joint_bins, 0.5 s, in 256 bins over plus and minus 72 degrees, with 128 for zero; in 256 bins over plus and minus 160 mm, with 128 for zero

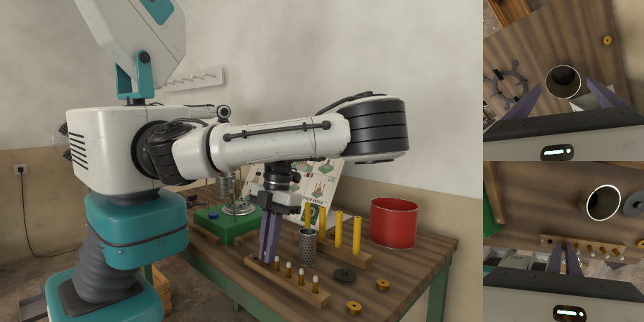R joints 108 62 -116 135 -80 81 69, 266 -238 43, -21 0 -98, 0 -100 0, 11. L joints 104 43 -103 68 101 -91 -81, 568 335 126, 0 0 -100, 97 -26 0, 118. Torso joints 317. Base. Camera -178 -694 398, 62 76 -18, 77 -64 -3

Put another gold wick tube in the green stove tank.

135 120 138 122 144 135 130 0 128 128 128 128 128 128 128 235 128 128 128 128
